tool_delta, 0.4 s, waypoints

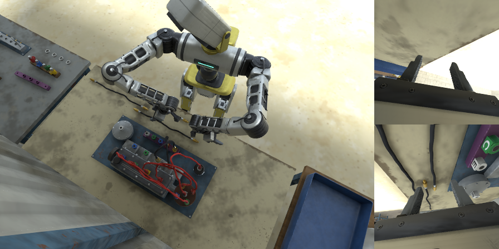R -171 1084 511, -50 85 16, -30 0 -95, 60. L 184 1101 385, 65 76 -9, 13 0 99, 60. Base. Camera 1176, 0 92 38, 100 -1 0

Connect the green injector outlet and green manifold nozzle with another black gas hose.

R500500500 L500500500500500500500 B500500372
